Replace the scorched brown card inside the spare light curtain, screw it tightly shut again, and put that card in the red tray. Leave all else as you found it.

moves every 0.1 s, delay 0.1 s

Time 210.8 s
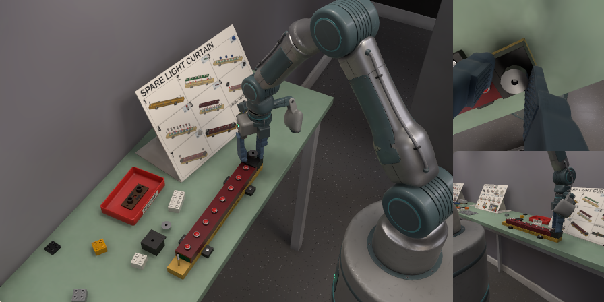C546 R520807545500600500594500534036e558667499

hold
hold
hold
R501499498500504501500
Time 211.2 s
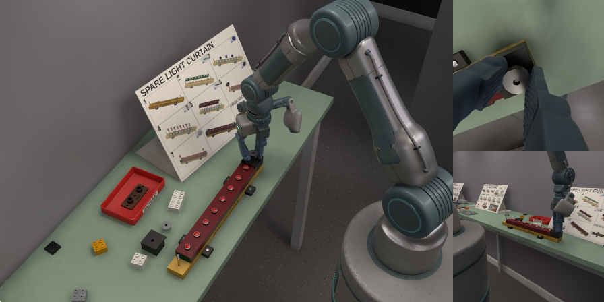C546 R520807544501600501594499534024e558667499

R501499496500524501500
R501499494500545501500
R500499493500556501500
R499499493500558501500
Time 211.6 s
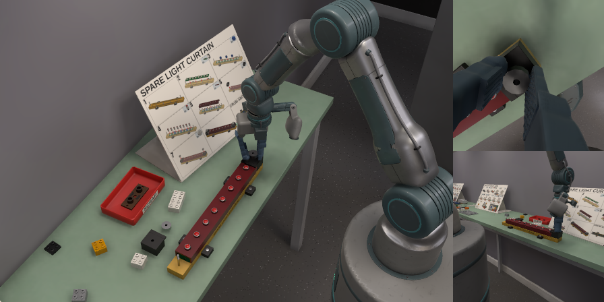C546 R520807543500600501600500492024e558666498

R498499493500558501500
R497499494500558501500
R496499495500559501500
R495499496500559501500
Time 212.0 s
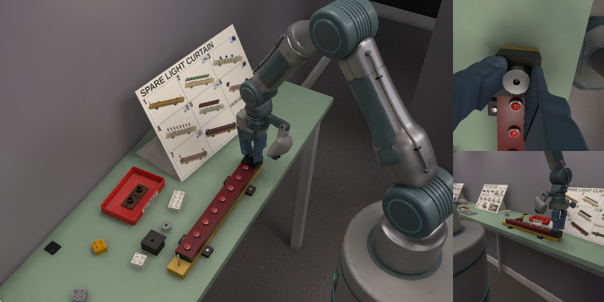C546 R519807541501600500560500420024e557666497

R495499497501558501500
R495499498501558501500
R495499500501559501500
R495499501501559501500
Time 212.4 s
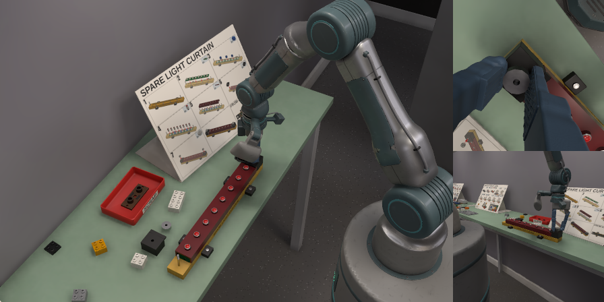C546 R517807540501600500490500400024e556666497

R496499502501558501500
R496499503502558501500
R497499504502558500500
R499499504501559500500
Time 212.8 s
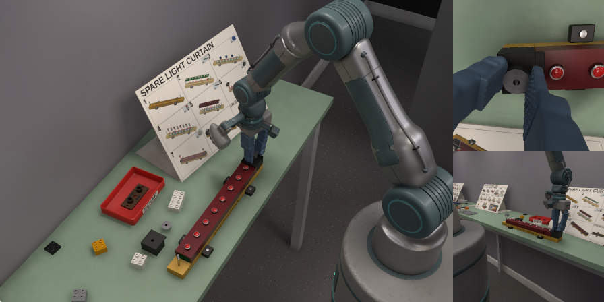C546 R514807542500600499419500441024e555667497

R500499505501559500500
R501499505501558500500
R502499504501558500500
R503499504501558499500
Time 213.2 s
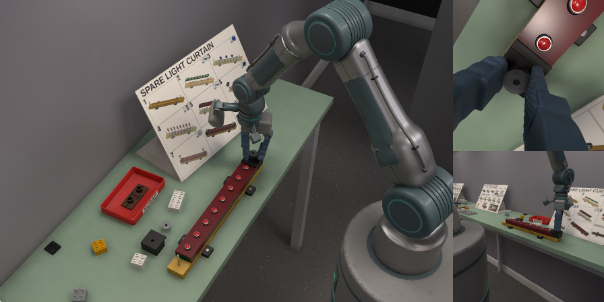C546 R514807544500600499402500522024e555668499

R505499503501559499500
R505499502501559499500
R506499501501558499500
R506499500501558499500
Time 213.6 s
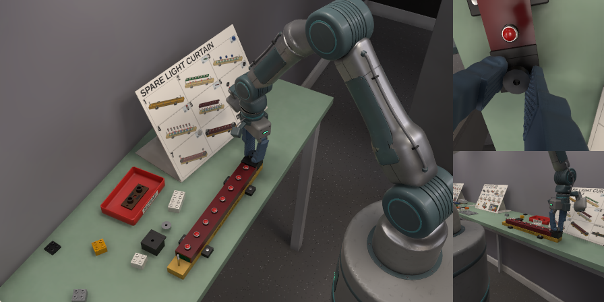C546 R515807546499600500452500588024e556668500

R507499499501558499500
R506499498501555499500
R504499497500535499500
R502499498500514500500
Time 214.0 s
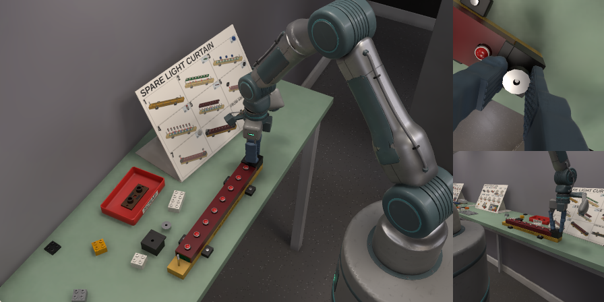C546 R518807546500600500532500595024e557668500

hold
hold
R500499498500499500512
hold
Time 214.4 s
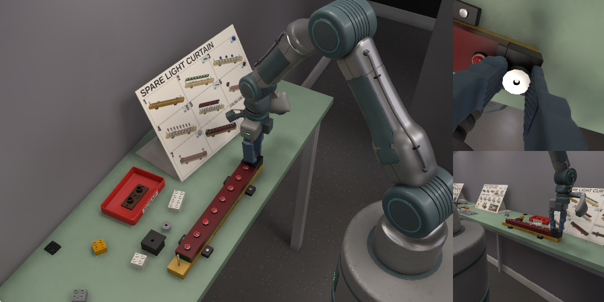C546 R518807546500600500543500590024e557668500

hold
hold
R500499499
R501498500
R501498501500496500500
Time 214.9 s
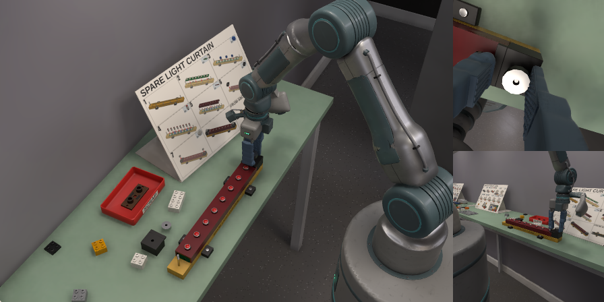C546 R518807546500600500543500590036e557668500

R499498502500477500500
R496498502500455500500
R493498500500444500500
R492498498500442500500
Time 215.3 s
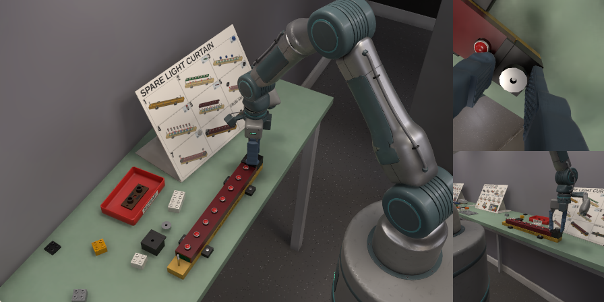C546 R517807547500600500491500600036e556668500

R493499496500441500500
R494499495500441500500
R495499493500442500500
R496499492500442500500
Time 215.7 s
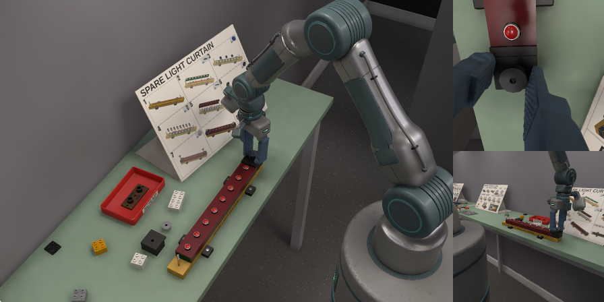C546 R514807546501600500419500559036e555669499

R498498492500442501500
R500498491499441500500
R501498491499441500500
R502499491500442500500
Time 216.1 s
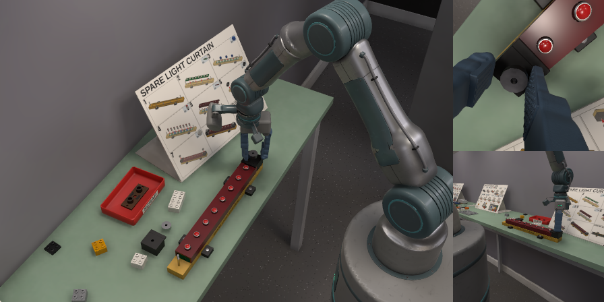C546 R513807543501600500401501489036e554668498

R504499492500442500500
R505499492500442500500
R507499494499442500500
R508499495499442500500
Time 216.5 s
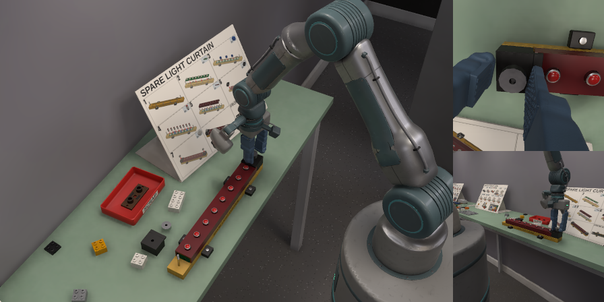C546 R515807540500600501442501419036e555667496

R508499497500441500500
R508498499500441500500
R508498500500442499500
R508499501500442499500
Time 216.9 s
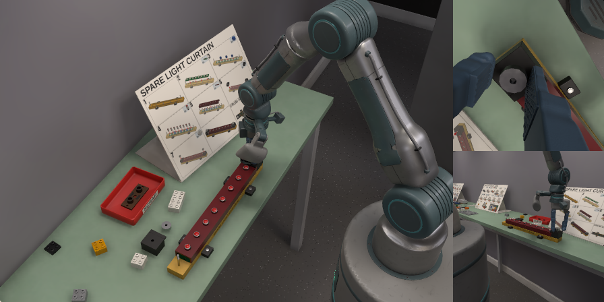C546 R518807540500600500533501406036e557665496

R507499503500442499500
R506499505500442499500
R505499506500441500500
R503499506500441500500
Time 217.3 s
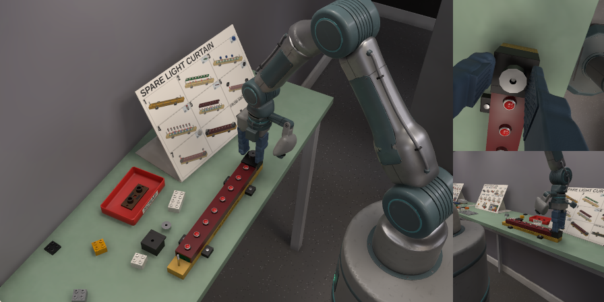C546 R521807542500600500592500462036e558666498

R502498506500442499500
R500498506500446499500
R498498503500465500500
R497499500500486500464
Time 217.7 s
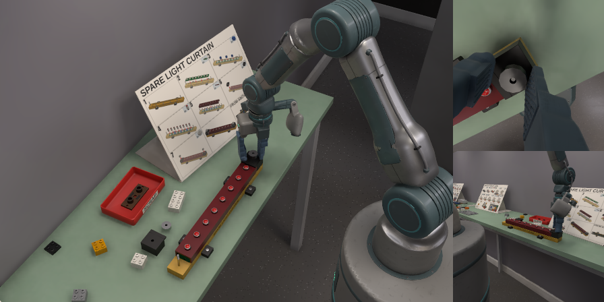C546 R521807545500600500596500529036e558666499

hold
hold
hold
hold
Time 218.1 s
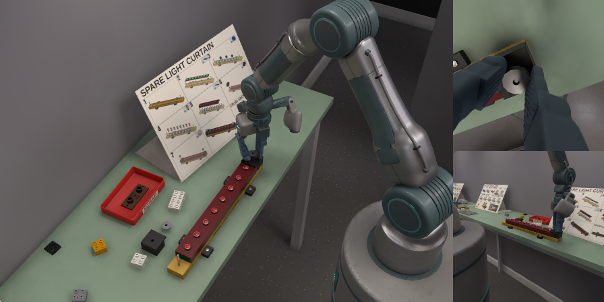C546 R520807544501600500594499534024e558667499

hold
R501498498500504501500
R501499496500524501500
R501499494501545501500
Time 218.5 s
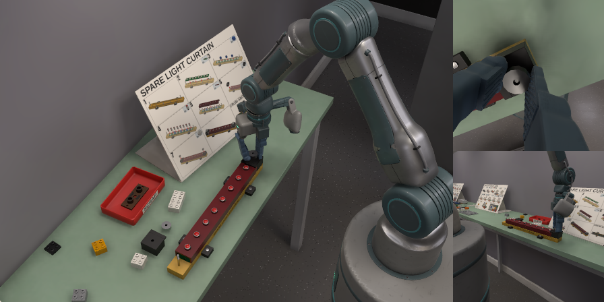C546 R520807544501600500598499521024e558667499

R500499493501556501500
R499499493500558501500
R498499493500558501500
R497499494500558501500
